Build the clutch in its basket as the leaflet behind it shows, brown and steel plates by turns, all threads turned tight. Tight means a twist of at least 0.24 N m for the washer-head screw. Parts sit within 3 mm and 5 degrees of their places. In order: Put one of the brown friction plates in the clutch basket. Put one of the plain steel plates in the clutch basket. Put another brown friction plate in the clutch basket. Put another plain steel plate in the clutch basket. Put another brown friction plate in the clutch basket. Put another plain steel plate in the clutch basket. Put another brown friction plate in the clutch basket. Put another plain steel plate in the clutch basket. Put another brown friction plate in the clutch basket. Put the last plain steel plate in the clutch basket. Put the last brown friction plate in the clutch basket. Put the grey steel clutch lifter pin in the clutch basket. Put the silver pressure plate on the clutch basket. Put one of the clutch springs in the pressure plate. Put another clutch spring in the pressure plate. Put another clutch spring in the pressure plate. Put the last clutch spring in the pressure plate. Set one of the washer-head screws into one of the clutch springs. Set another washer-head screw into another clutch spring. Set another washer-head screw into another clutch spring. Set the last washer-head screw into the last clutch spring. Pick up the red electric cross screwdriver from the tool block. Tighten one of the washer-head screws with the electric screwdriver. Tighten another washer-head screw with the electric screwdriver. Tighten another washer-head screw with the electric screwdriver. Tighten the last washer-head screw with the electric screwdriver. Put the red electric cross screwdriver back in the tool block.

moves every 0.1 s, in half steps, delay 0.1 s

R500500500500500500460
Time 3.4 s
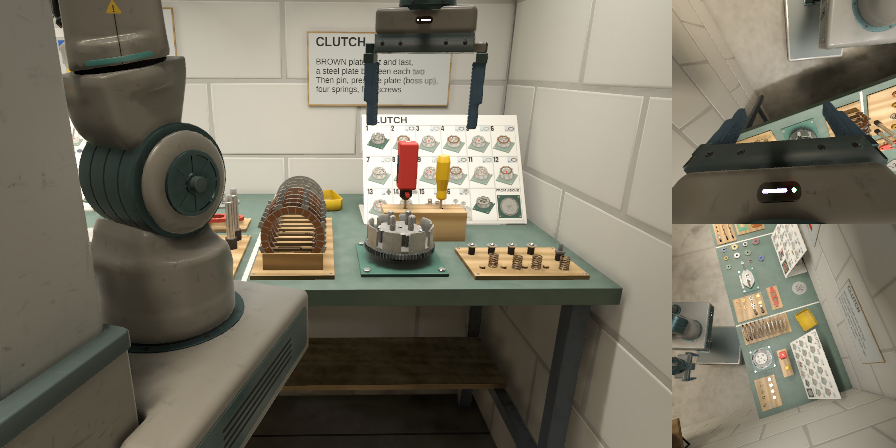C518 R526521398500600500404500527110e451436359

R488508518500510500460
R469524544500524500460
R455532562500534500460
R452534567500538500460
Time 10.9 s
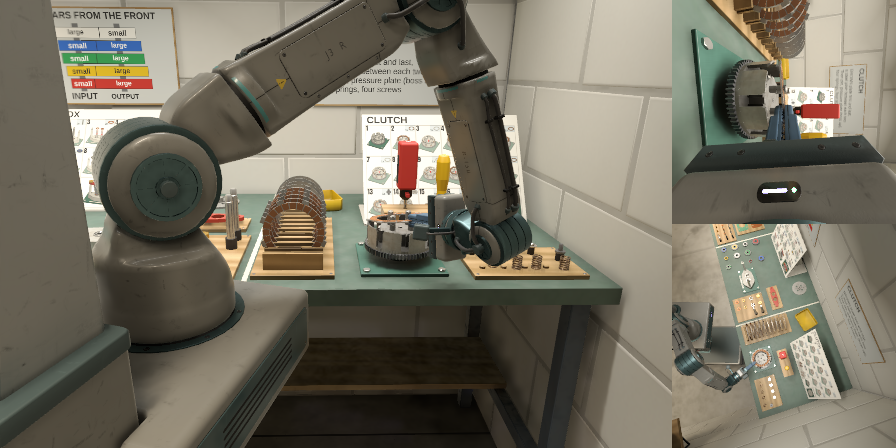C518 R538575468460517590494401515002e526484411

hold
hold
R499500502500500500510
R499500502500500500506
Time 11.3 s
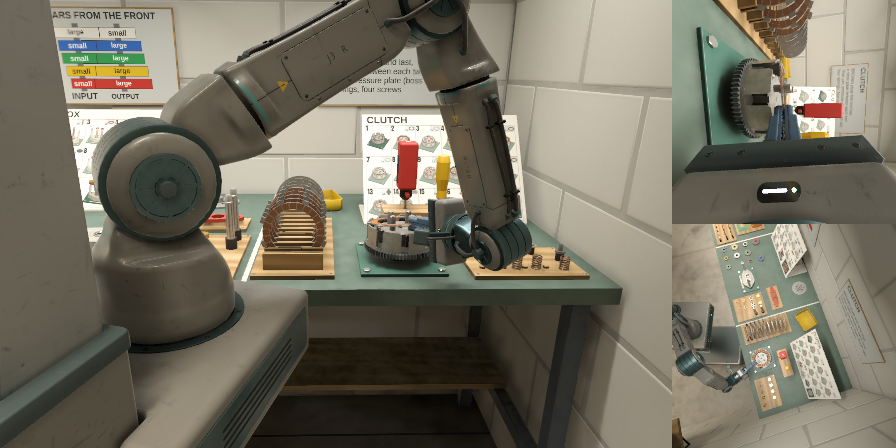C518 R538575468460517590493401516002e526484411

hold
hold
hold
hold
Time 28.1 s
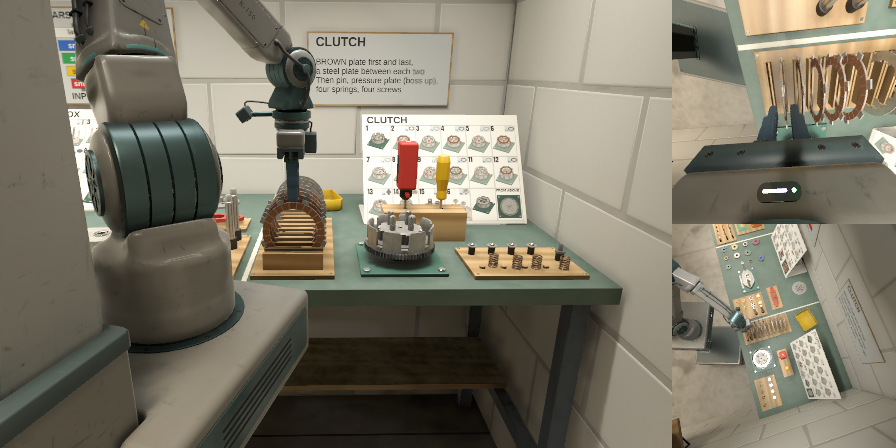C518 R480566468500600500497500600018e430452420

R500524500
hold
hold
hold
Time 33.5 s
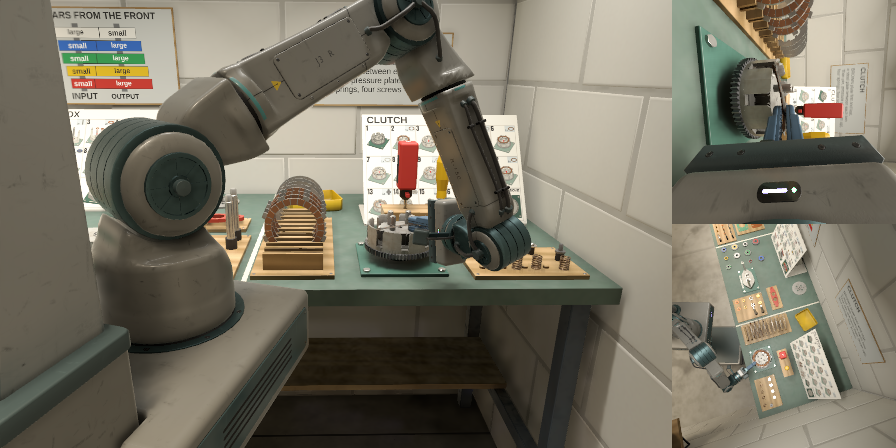C518 R538576468461517590494401516006e520488425

hold
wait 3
R508496477
R517492458498500499512e515490473
R517492464488500493500e498472478
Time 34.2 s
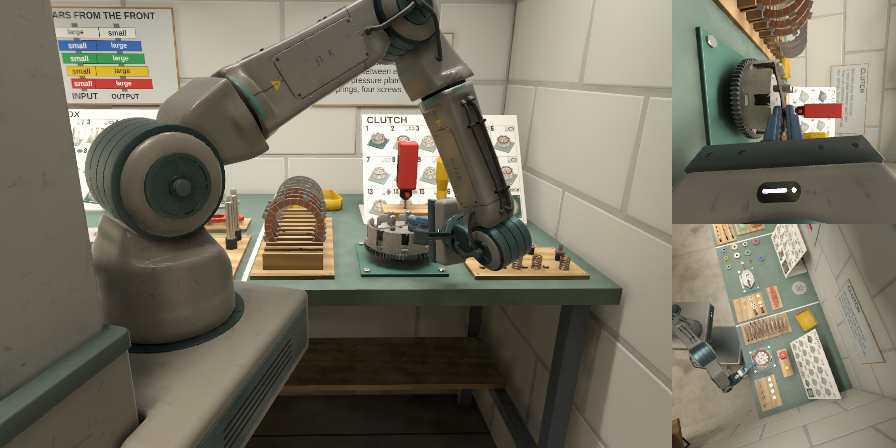C518 R539574465460517590493401515017e521486422

R512502476474500489500
R507502488467500486500
R503496497467500486500
R499496498469500486500
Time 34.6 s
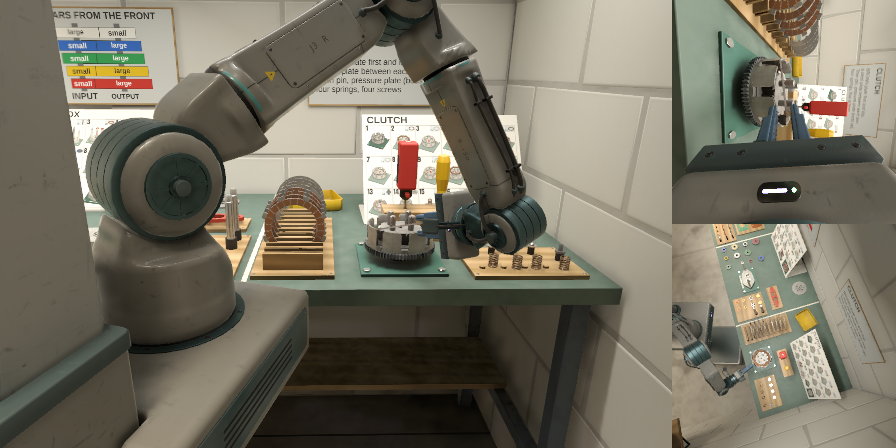C518 R541574462462536585486407533018e514478423

R501496498469500486500
R501496496469500486500
R501496496469500486500
R503496495469500486500
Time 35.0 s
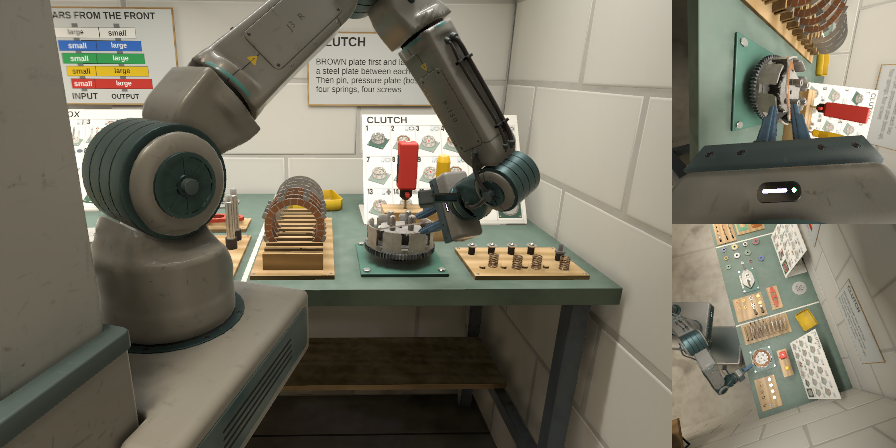C518 R541574461467558574477418553018e503470425

R503496495471500487500
R501496498481500493500
hold
R502500499
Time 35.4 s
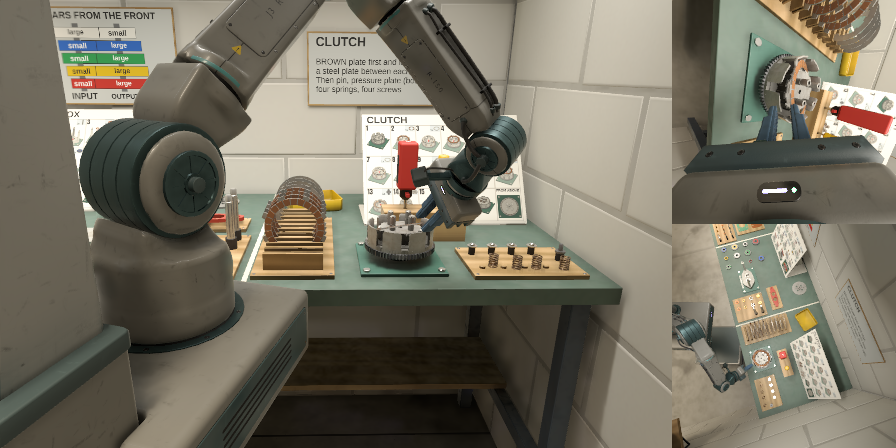C518 R541573460471572563471431566018e497466426

hold
R498502501498500499510
R496506507488500493500
R494510514476500488500
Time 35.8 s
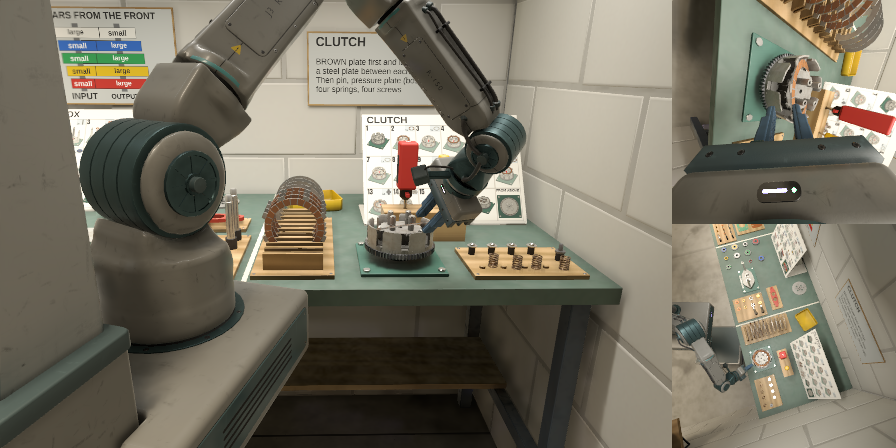C518 R541573460472573562471432567028e495466427

R492514517470500488500e449496533
R494518514471502487500e451502534
R496524509478502489500
R499530502483500492500
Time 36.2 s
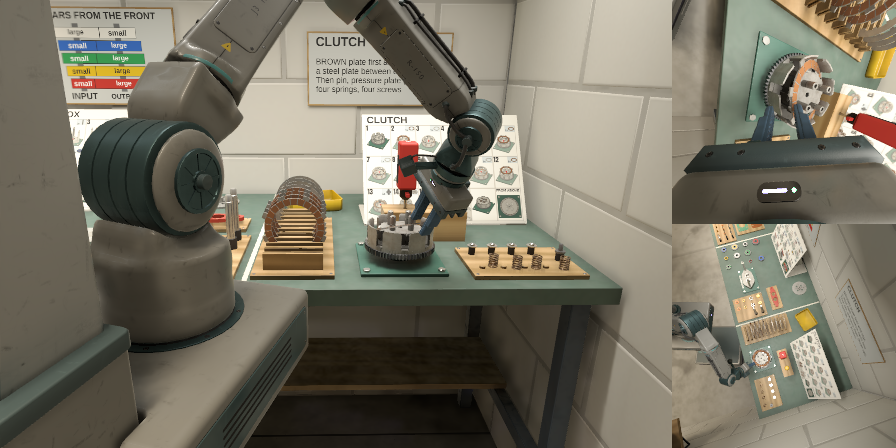C518 R540577463480586546465450579028e486466433

R502532499486500494500
R501532502488500495500
R499520502
hold
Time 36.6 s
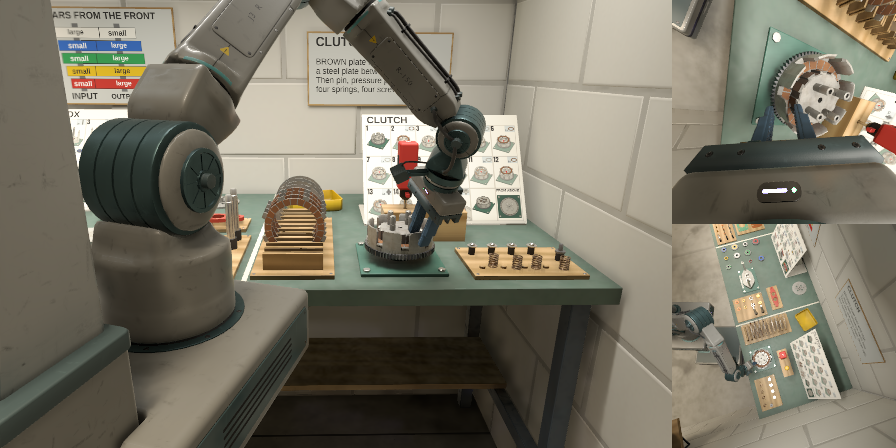C518 R540583463483591537463459584028e485469437

hold
R494456502498500499490
R487414506498502499500
R465406522493506498500e428450474
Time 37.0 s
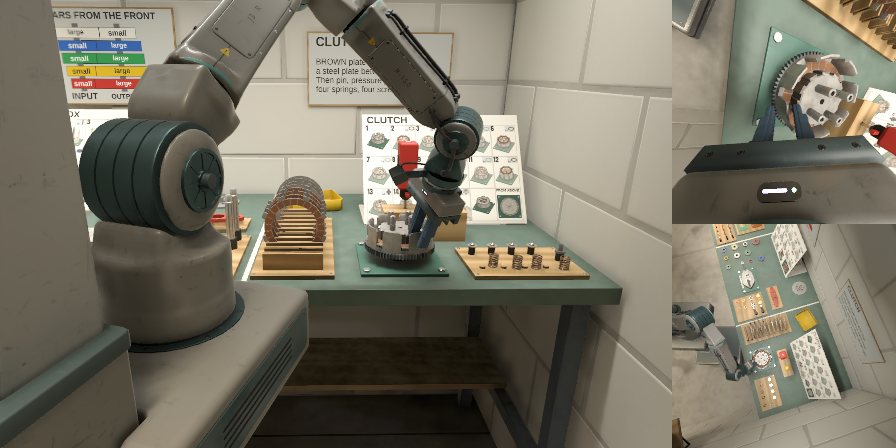C518 R539577464484592536463460584018e480464434

R445426542489510499500e415462486
R429444559487512497500e411472494
R424458563487514497500e415482499
R421476566484514496500e417498509
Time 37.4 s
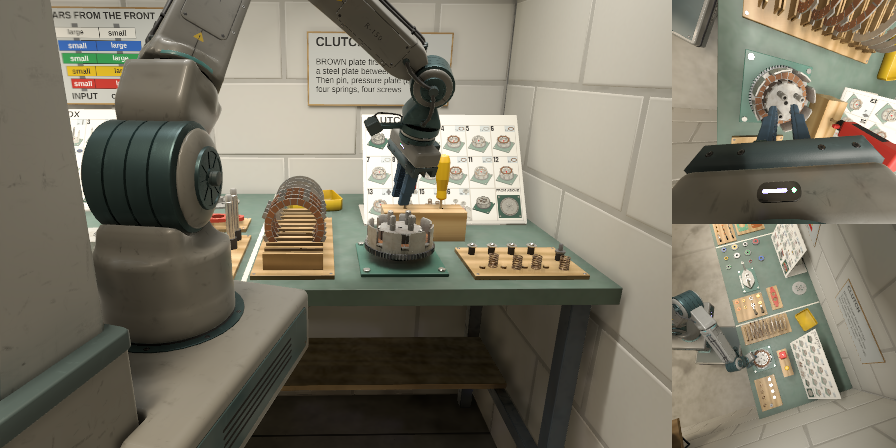C518 R527562473488595530469467589018e462457432

R419492568484514496500e422512518
R418500569484516496500
R418502569484516496500
R415502567485514498500
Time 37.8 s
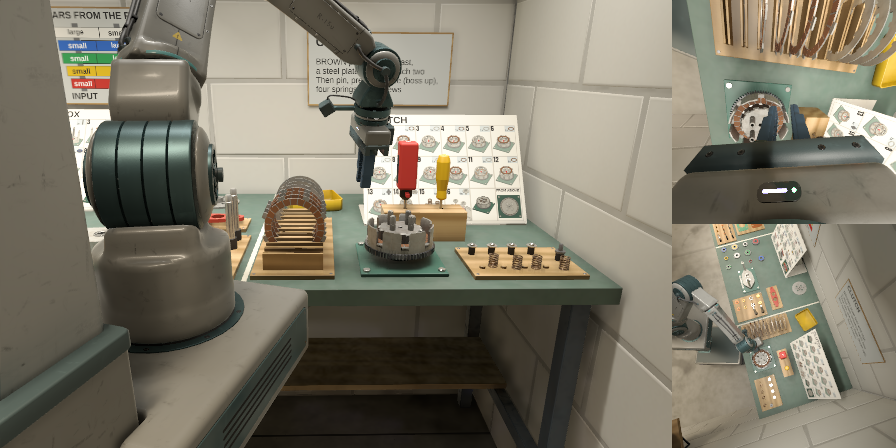C518 R510560488494598520479479595018e445461436

R417502567485514498500
R417500567484516496500e436546530
R418500569484516496500e438552532
R416500569484516496500e450554531
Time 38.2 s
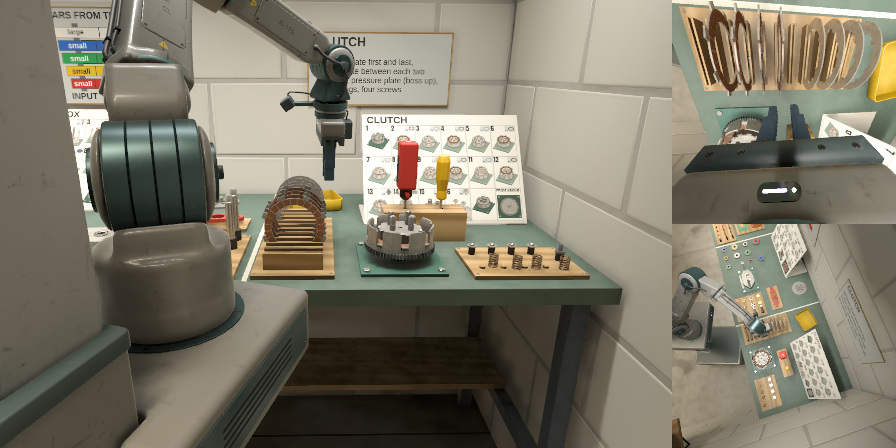C518 R492560502498600509489491599018e431470442

R422500563485514498500e463552529
R453500538491508498500e480532518
R485502513
hold
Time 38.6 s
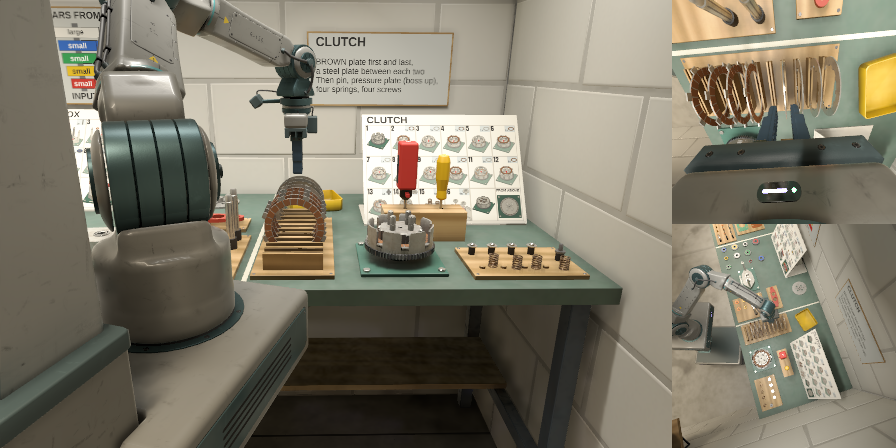C518 R478561513500600500497500600018e426477446

hold
R500500500
hold
R502498499
R502498499
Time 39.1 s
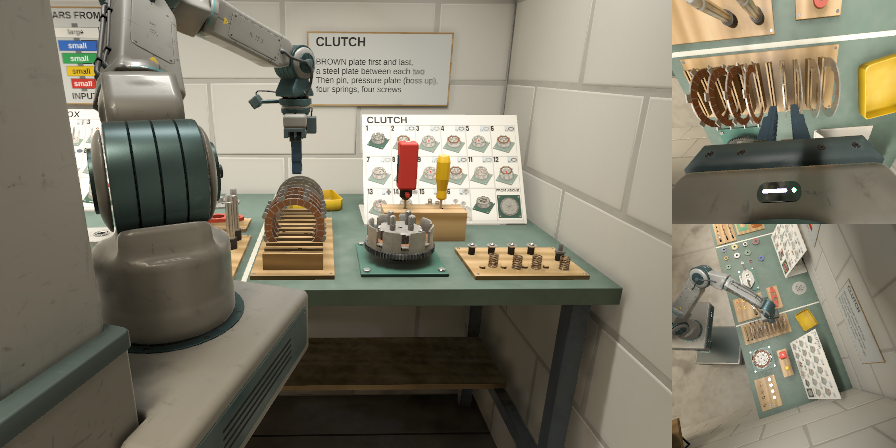C518 R479561513500600500497500600018e426477445

hold
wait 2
R500520500
R500538500
R501548502499500502500
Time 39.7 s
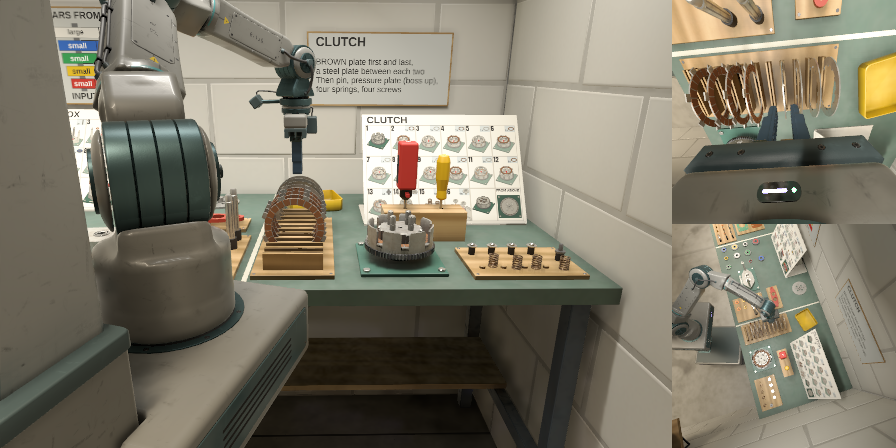C518 R479563513500600500497500600018e426478446

R502544501
R502528499
hold
hold
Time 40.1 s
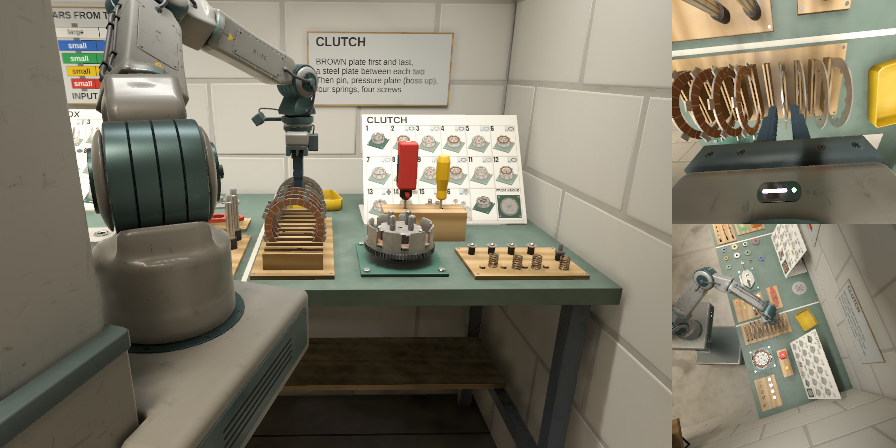C518 R479571513499600500497500600018e427481448

hold
R500498500500500500482
hold
R500500500
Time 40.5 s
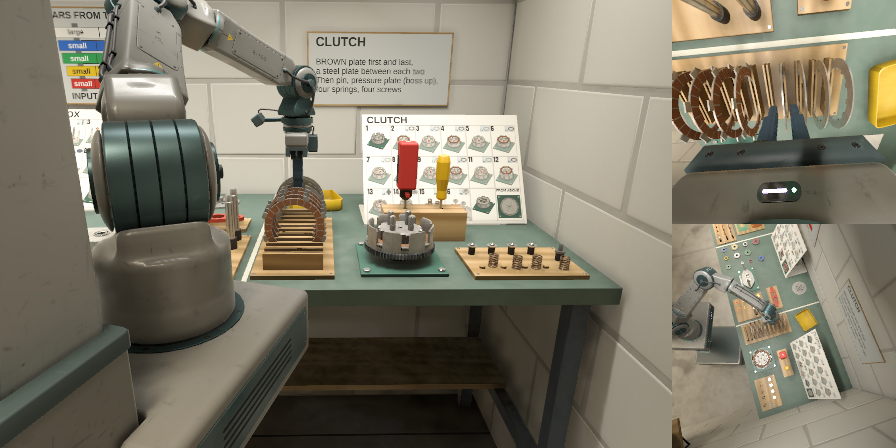C518 R479571513499600500497500600001e427481448

hold
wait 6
R500454500
R500408500e500466477
R501384498e503460472
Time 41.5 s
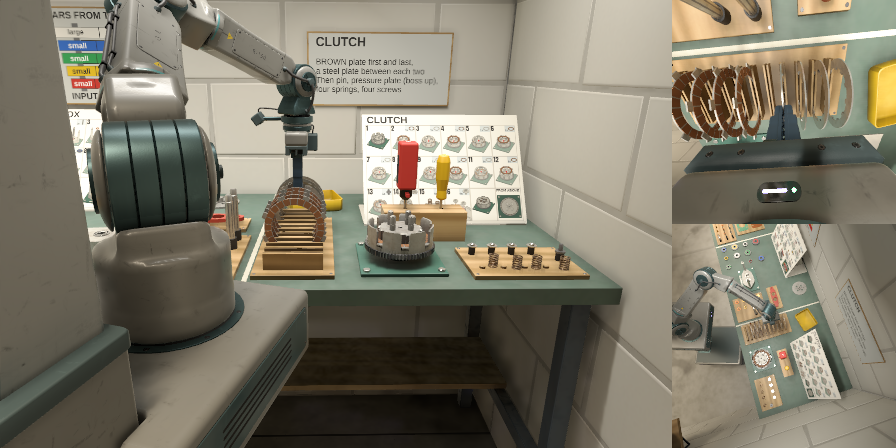C518 R479564513499600500497500600002e427477446

R503388495502500501500e508458471
R518398489509498504500
R533416478519494507500
R546456471526490511500
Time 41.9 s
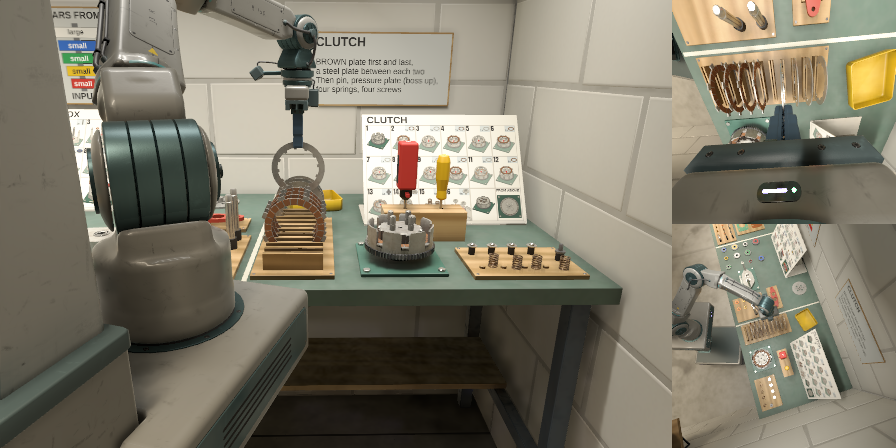C518 R481542512497600505495495600002e431466438

R551496467532486512500
R555520466534486511500
R554528464534486511500e553464468
R554532464533486514500e560474477
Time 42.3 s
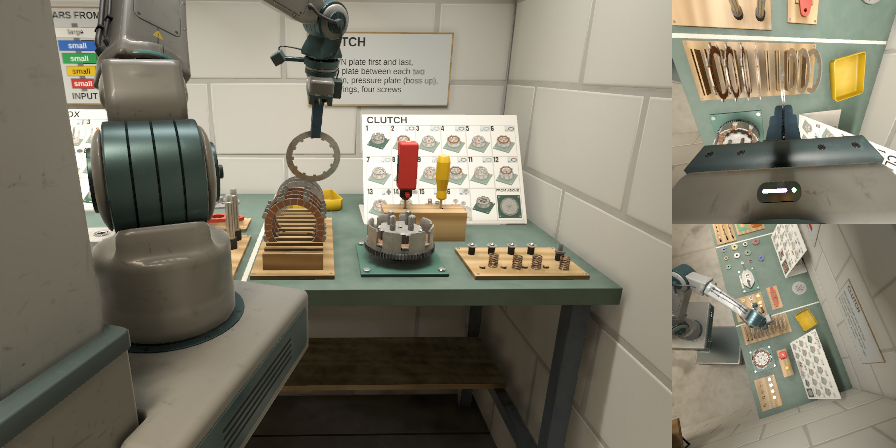C518 R492541505487595527488471595002e441456429

R554532464533486514500e568480483
R556528463534486511500e574488490
R554528464534486511500e576498497
R552530465534486511500e579510507
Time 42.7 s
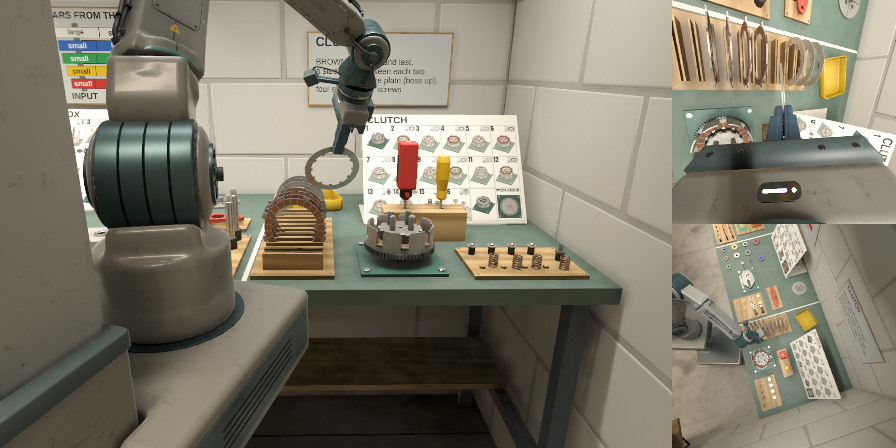C518 R504547497475584548483447583002e457453427

R554528462534486511500e581522515
R555526460534486511500
R555528460535484513500
R554528462535484513500
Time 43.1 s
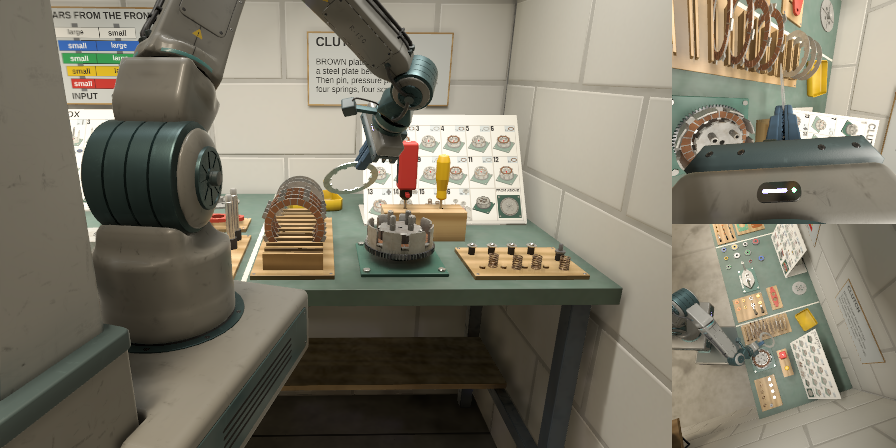C518 R515553489463567565481426565002e475459431

R553528460534486511500
R553526458534486511500
R555526458532486512500e602570507
R557528457533486514500e604574494
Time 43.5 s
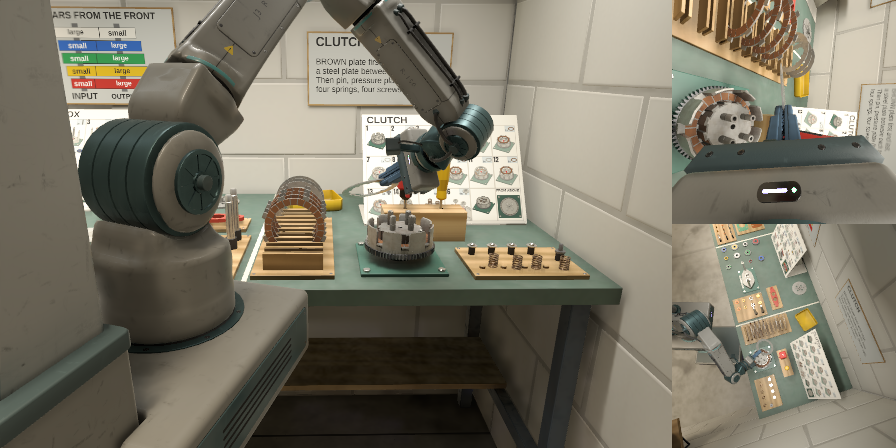C518 R527559480450544574482411541002e497472433

R553530458533486514500e610570469
R549534459530488512500e608564449
R540536466526490509500e593560447
R524524481516494504500e555538466
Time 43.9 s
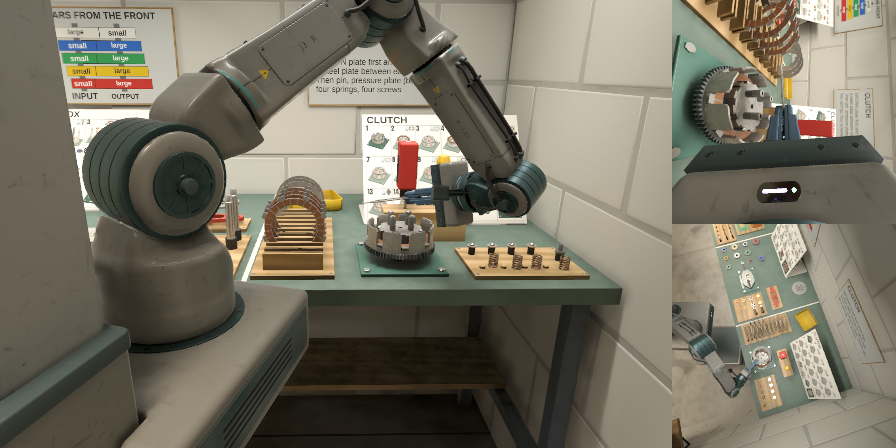C518 R538566471440521577488402518002e519486424

hold
hold
R498500501
R502502499
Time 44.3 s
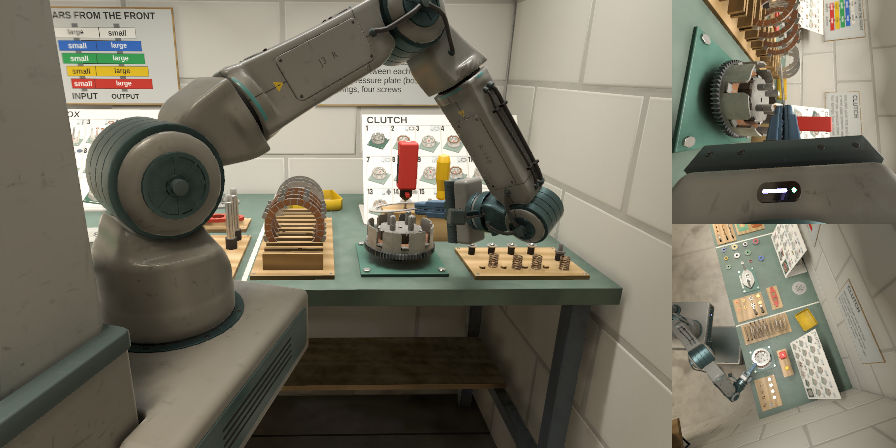C518 R540568470438517577489402513001e521488423

R501514498e512508490
R503528495e522516481
R505534495e523522485
R505532495
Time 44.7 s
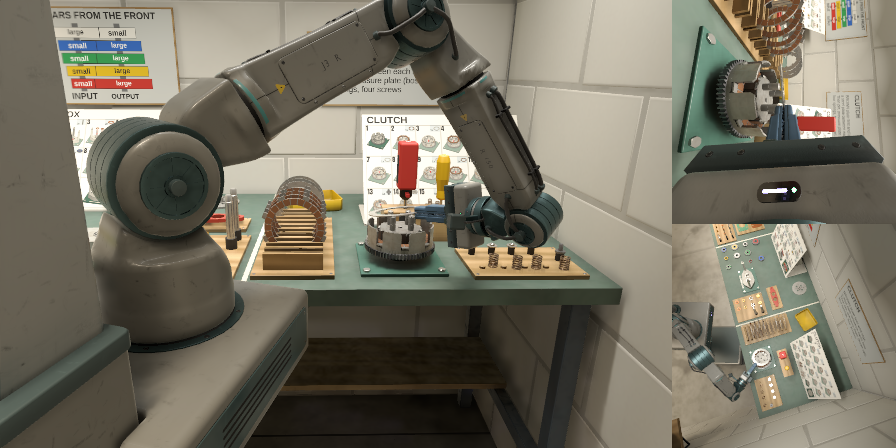C518 R541573469438517577489402513001e525491420

R501520498
hold
hold
hold
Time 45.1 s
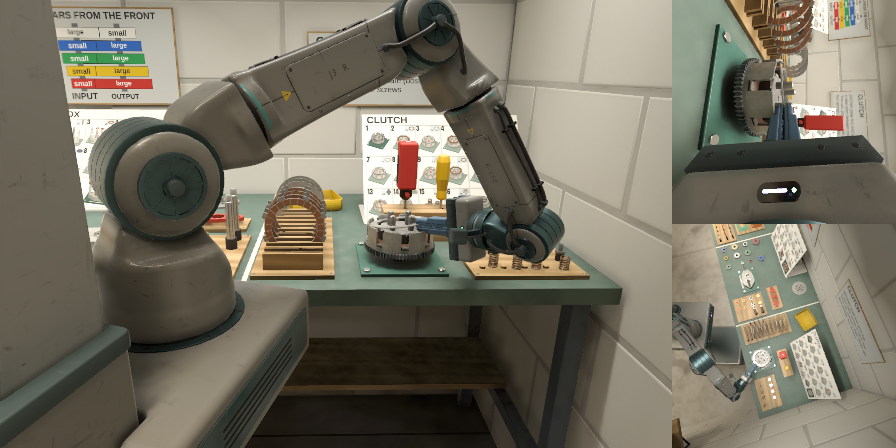C518 R541576469438517577489402513001e526493420

hold
R500500500500500500510
R500500500500500500507
hold
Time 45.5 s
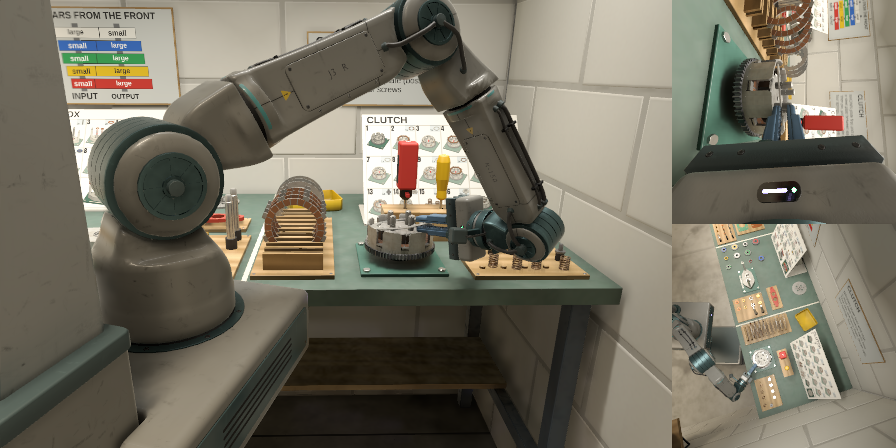C518 R541575469438517577489401513011e526493420

R500504500
hold
hold
hold
hold
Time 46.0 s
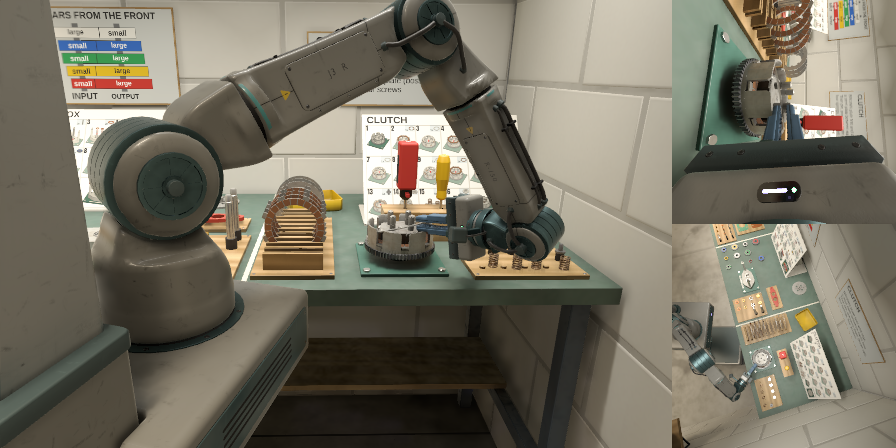C518 R541576469438517577489401513007e526493420

hold
hold
R515496481e515498473
R528492465498500499511e522494459
R524492468490502493500
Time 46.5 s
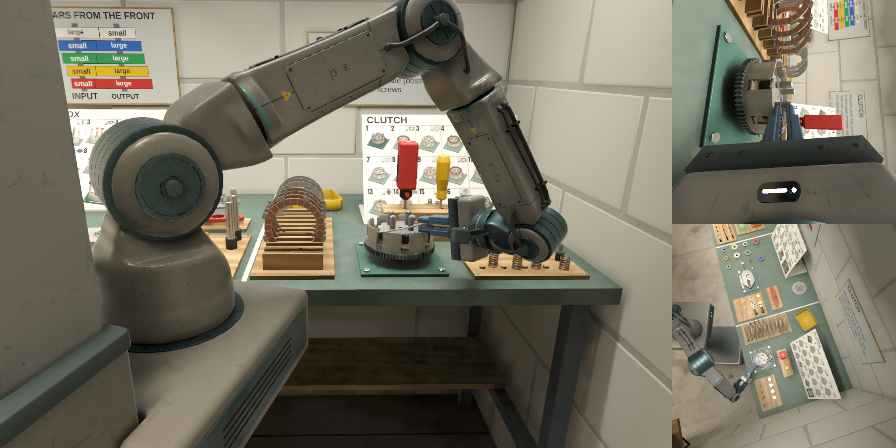C518 R543574466438517577489401513016e528492416

R515504479479502483500
R505498496475500478500
R500496500473500477500
R500496500473500478500
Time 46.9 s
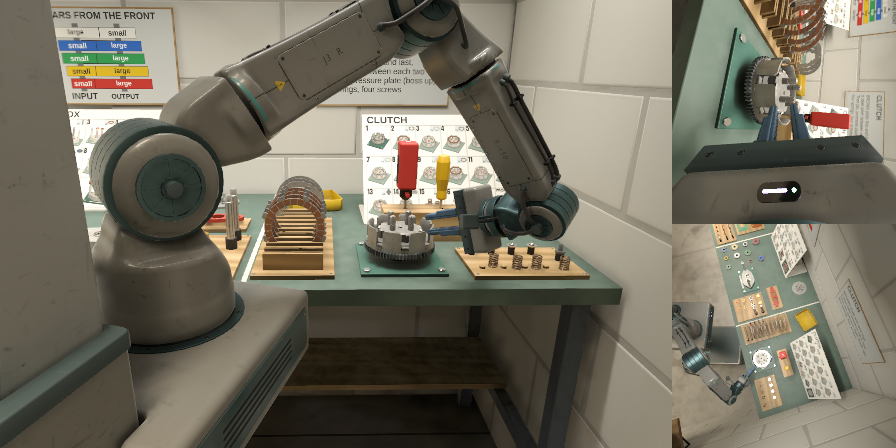C518 R545574464443538572476408530018e522483417

R501496498474500480500
R501496498473500478500
R503496497473500478500
R501496498473500478500
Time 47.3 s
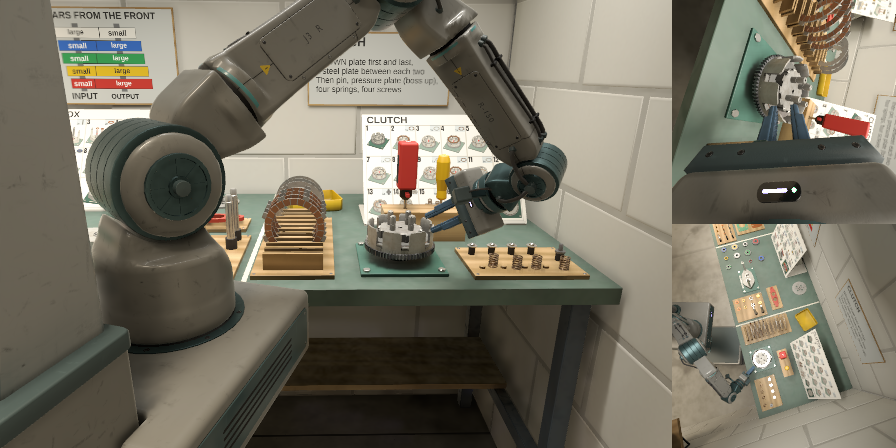C518 R546573463450560562462420547018e513475421

R501496498476500480500
R502496499484500488500
hold
hold
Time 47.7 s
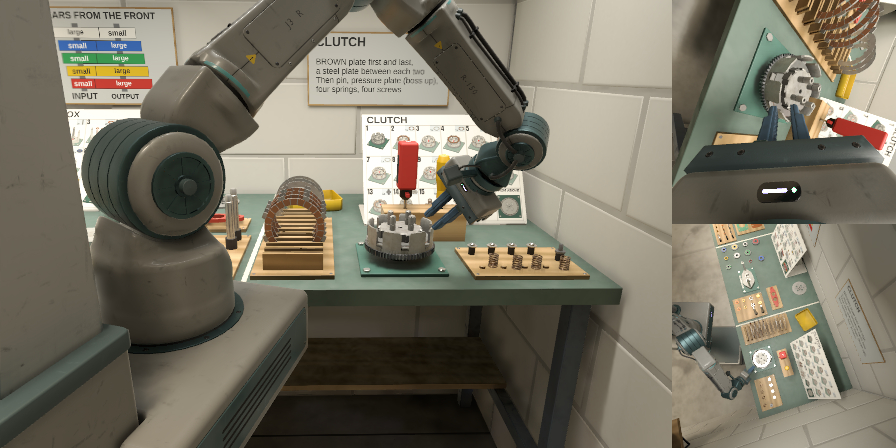C518 R546573463456572554455430556018e507471423

hold
R463488508488510495500
R428476516477520492500e405436510
R406468520474524489500
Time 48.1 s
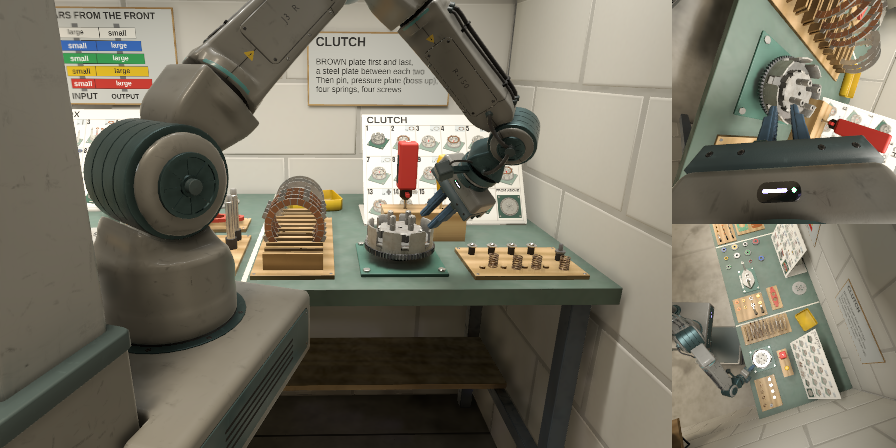C518 R539570464462577551458437565018e497464424

R410472519472524489500
R416474517471524492500
R414474520473522491500
R412478519472522489500
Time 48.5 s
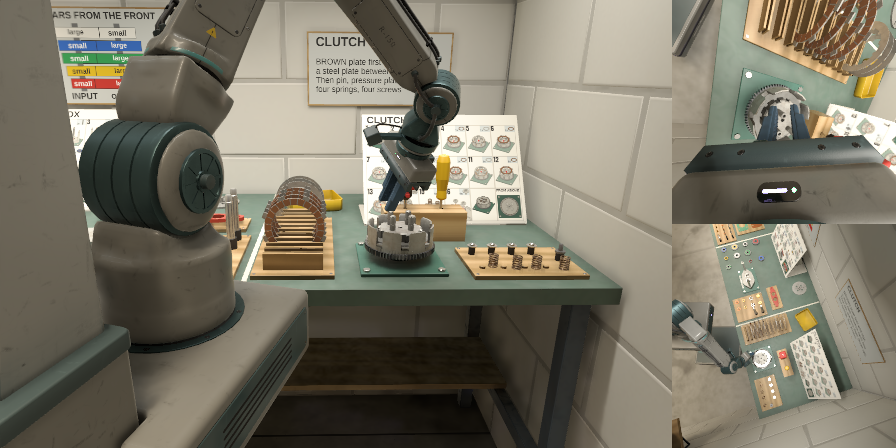C518 R520565468477589539466455583018e474451420

R413482516472524489500
R412486519471524492500e409482488
R412488519471524492500e410492496
R411492517470524490500e411500502
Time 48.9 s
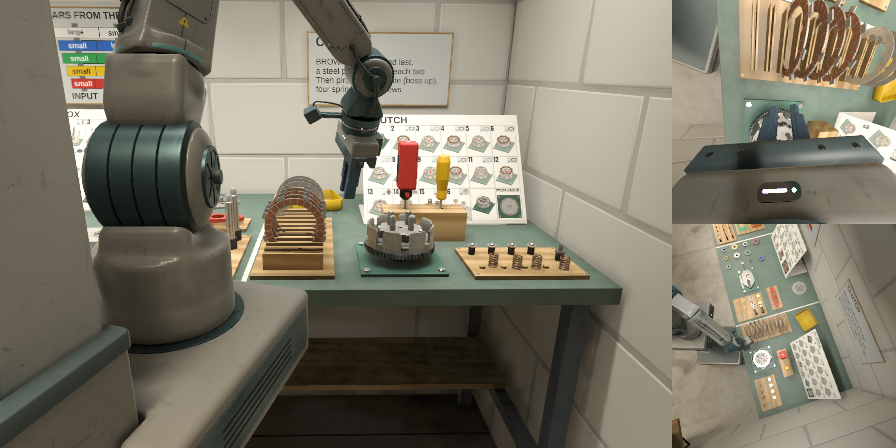C518 R501561472489597522479476595018e455447417

R411494517472524489500e414506505
R411494517473524491500e414516512
R417494515473522491500
R446496509484514494500
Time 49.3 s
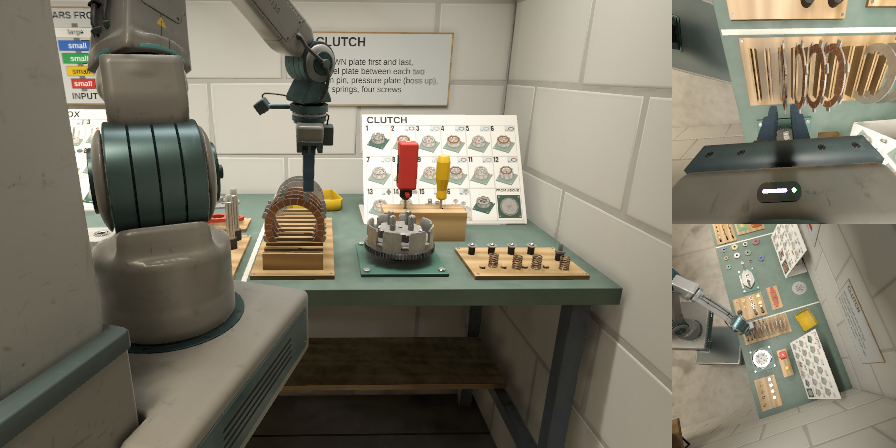C518 R482560475499600502494498600018e436450418

R480500503495506497500
hold
R502500499
R500502500
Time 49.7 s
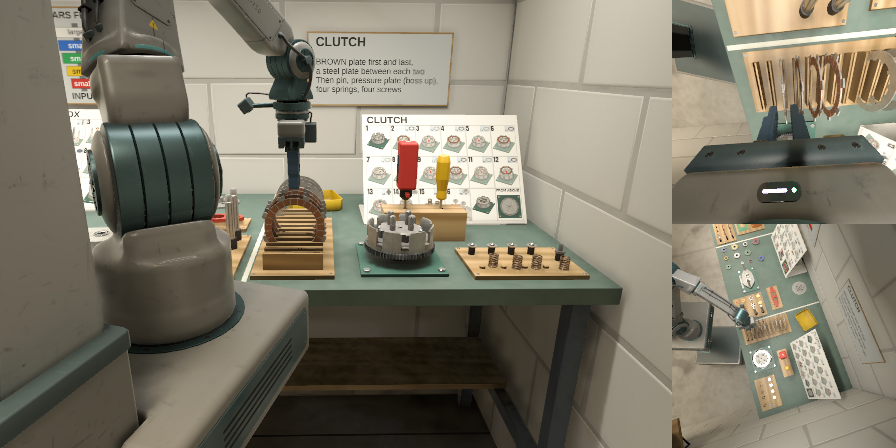C518 R480560476501600500497500600018e434450419

R500516500499500502500
R500534500
R501542502
R500538500
